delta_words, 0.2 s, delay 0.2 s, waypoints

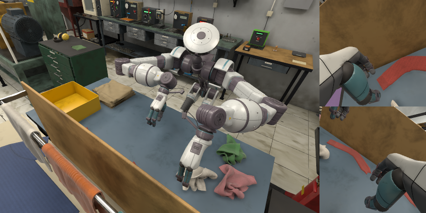R 14 670 729, -11 98 -18, -52 -21 -83, 49, tips 21 23 153, 30 93 155, 5 93 155. L 139 615 372, 0 100 1, 45 -1 89, 49, tips 21 -24 153, 30 -93 155, 5 -93 154. Base. Camera 825, 3 61 79, 100 -5 0

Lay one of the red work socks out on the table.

R up 1 away 1 tipaway 0 close 1t500501500i500500500m500498500 L down 1 tipaway 0 close 1t500500500i500500500m500501500 B503509500
